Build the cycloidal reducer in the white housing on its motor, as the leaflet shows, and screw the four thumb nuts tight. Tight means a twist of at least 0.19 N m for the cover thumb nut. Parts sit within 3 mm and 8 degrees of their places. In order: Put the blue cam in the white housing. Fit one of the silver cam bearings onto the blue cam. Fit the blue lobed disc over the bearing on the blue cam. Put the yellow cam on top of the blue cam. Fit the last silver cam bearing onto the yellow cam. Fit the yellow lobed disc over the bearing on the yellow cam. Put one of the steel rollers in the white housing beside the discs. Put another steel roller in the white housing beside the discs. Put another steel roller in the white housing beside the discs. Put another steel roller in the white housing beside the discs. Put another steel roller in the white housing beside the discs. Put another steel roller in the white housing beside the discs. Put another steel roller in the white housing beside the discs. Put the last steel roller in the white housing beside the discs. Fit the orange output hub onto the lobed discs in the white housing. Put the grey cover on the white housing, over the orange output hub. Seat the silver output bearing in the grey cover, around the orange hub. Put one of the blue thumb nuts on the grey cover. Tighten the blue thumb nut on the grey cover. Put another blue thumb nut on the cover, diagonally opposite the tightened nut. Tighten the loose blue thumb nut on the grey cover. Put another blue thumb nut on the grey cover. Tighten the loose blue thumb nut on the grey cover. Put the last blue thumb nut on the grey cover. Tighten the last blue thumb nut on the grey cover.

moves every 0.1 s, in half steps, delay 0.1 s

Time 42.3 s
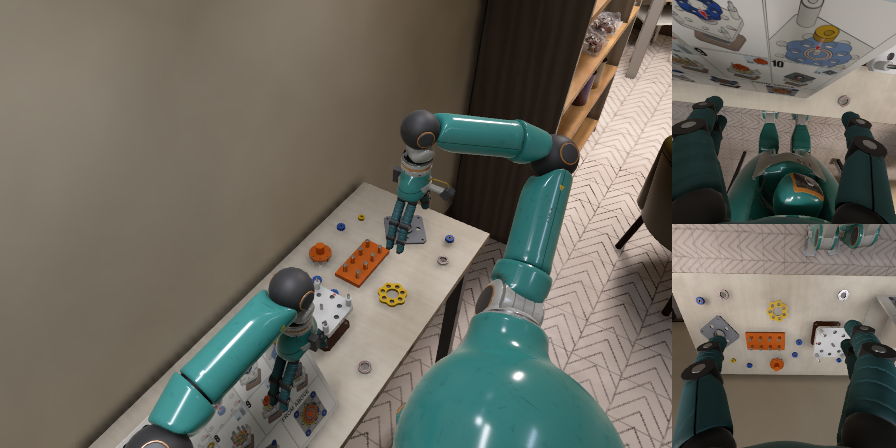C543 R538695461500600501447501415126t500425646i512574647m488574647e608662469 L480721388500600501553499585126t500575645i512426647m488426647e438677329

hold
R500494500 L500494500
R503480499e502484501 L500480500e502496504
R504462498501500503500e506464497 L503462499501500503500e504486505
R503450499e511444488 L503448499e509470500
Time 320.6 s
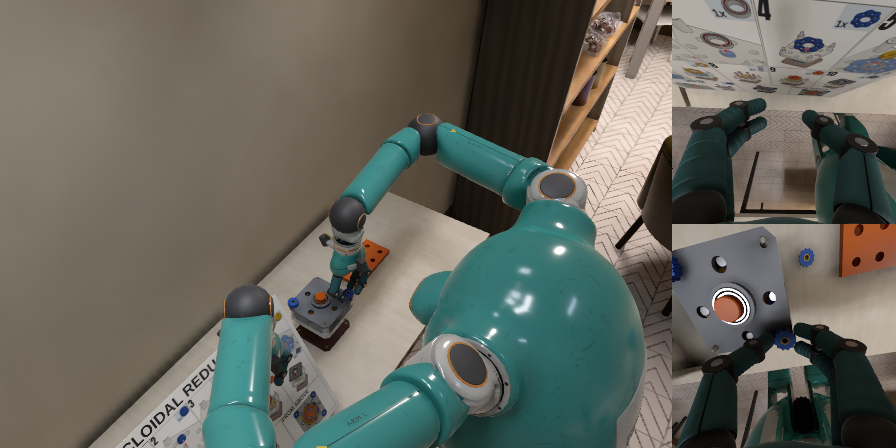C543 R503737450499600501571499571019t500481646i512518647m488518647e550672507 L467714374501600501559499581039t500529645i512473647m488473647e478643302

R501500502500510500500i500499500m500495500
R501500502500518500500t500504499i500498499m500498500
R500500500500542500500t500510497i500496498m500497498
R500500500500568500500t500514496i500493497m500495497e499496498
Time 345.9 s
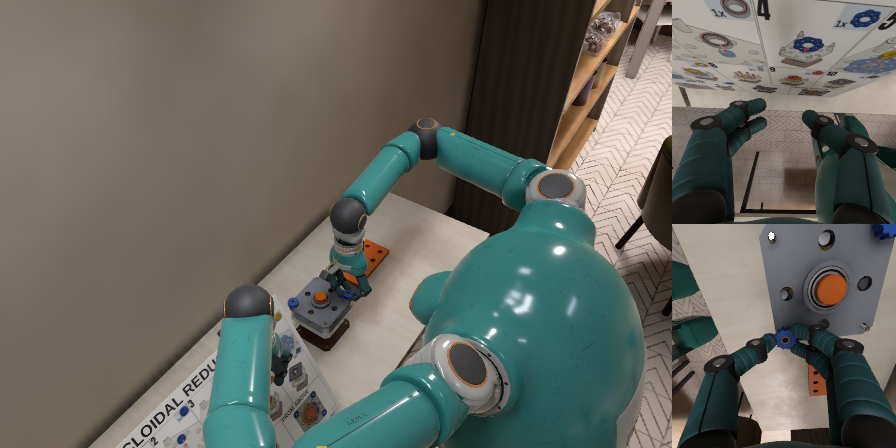C543 R504737451500600501426499568013t500484645i512514646m488514647e550675508 L467714374501600501559499581039t500529645i512473647m488473647e478643302

R498498501500516500500
R498498501500518500500
R500498500500518500500
R500498500500518500500
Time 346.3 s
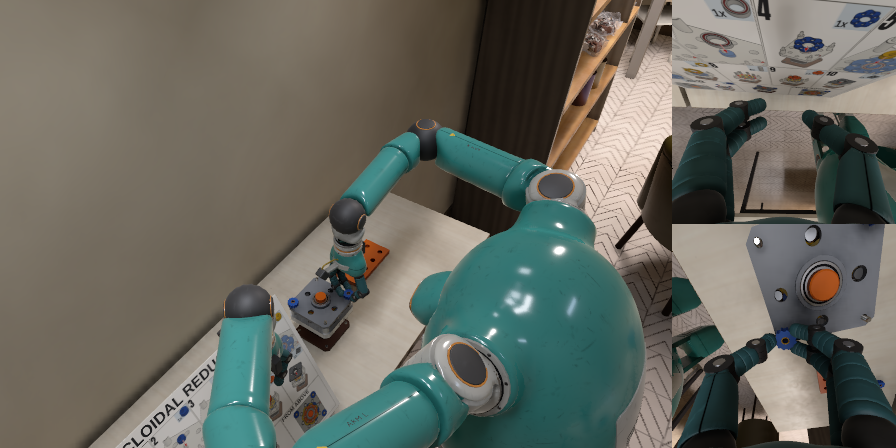C543 R504737450500600501435499576013t500484645i512514645m488514647e550676508 L467714374501600501559499581039t500529645i512473647m488473647e478643302

R498498501500518500500i500478489m500473486
R498498501500518500500
R500498500498518501500
R500498500498518501500
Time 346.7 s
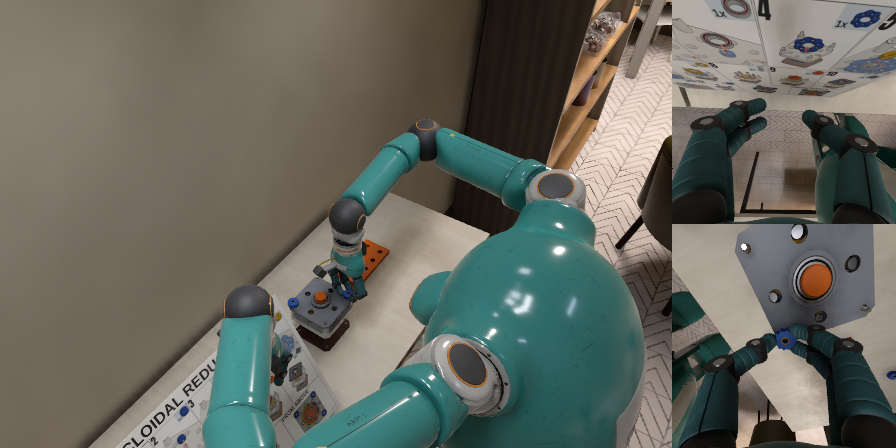C543 R504737450500600501443499582013t500484645i512514645m488515647e550676507 L467714374501600501559499581039t500529645i512473647m488473647e478643302

R500498500500516500500
hold
R501498502500506500500
hold
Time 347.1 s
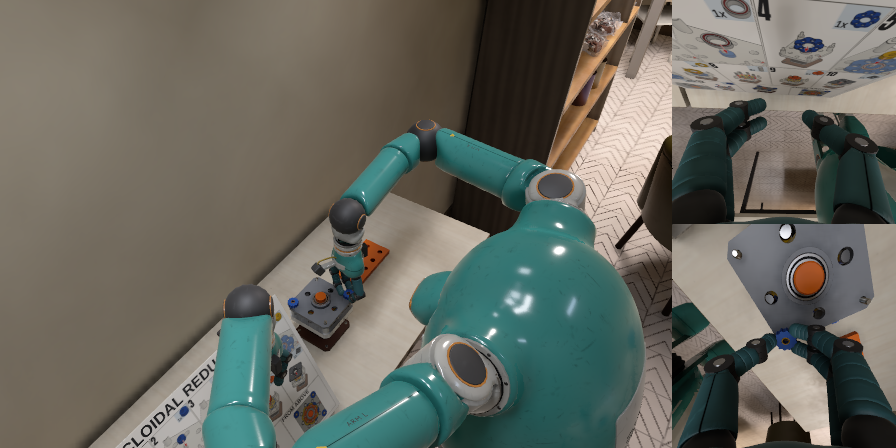C543 R504737450500600501451499587013t500484645i512514645m488515647e550676508 L467714374501600501559499581039t500529645i512473647m488473647e478643302

R500500500500500500500
hold
hold
hold
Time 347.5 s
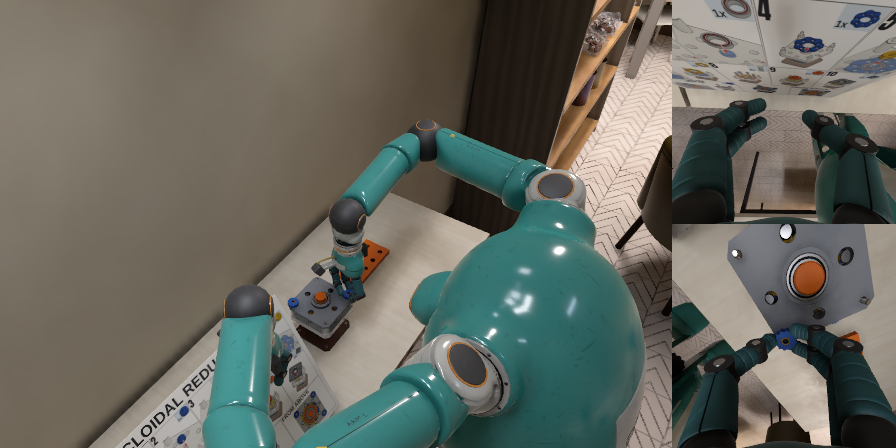C543 R504738450500600501451499587013t500484645i512514645m488515647e550676508 L467714374501600501559499581039t500529645i512473647m488473647e478643302

Rt500532481m500472485
Rt500526486i500482492m500477489
Rt500511496i500493498m500491497
Rt500499500i500501500m500501500
Rt500498500i500502500m500502500
Rt500497500i500503500m500502500
Rt500497500i500504500m500503500
Rt500492500i500509500m500508500
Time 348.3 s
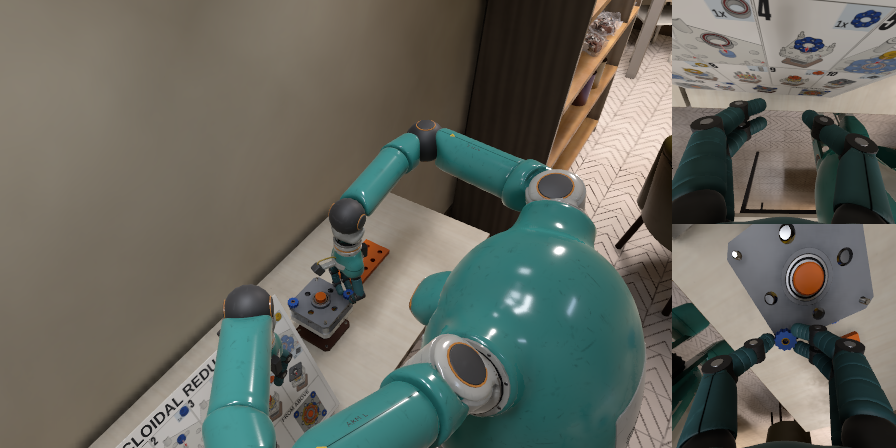C543 R503737450500600501451499587020t500481645i512517646m488518647e550676508 L467714374501600501559499581039t500529645i512473647m488473647e478643302

Rt500493500i500510501
Rt500495500i500507501
Rt500499500i500502501m500502500
hold
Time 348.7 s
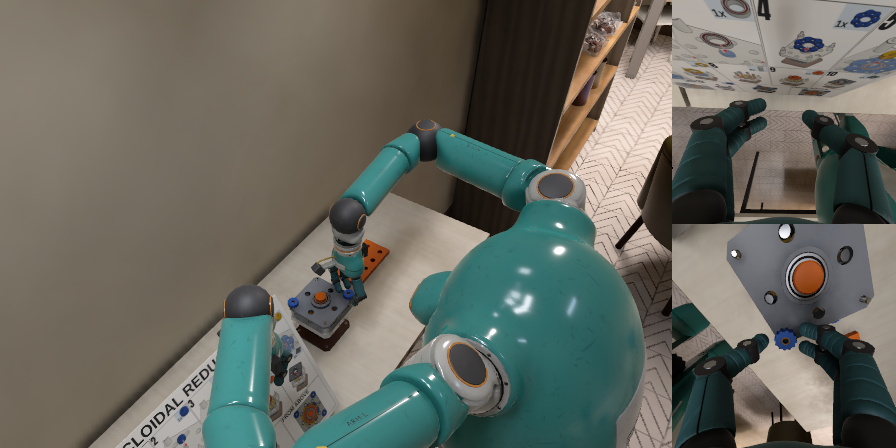C543 R504737450500600501452499588034t500474646i512525647m488525647e550676508 L467714374501600501559499581039t500529645i512473647m488473647e478643302

Ri500499500
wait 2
R501474506
R501454518500496500500
R498462549500484500500
R497484580500470500500
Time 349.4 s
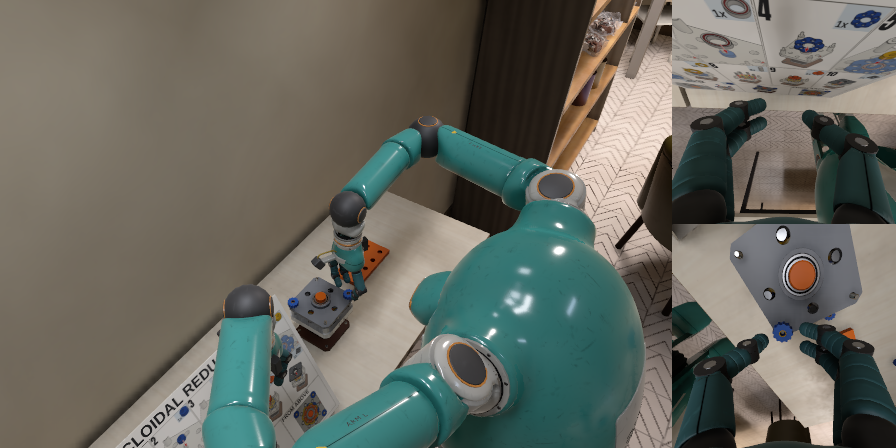C543 R504731453500600501449499586034t500474646i512525647m488525647e553672510 L467714374501600501559498581039t500529645i512473647m488473647e478643302

R497504596500456500500
R496516599500448500500
R495520597500446500500
R495520597500446500500
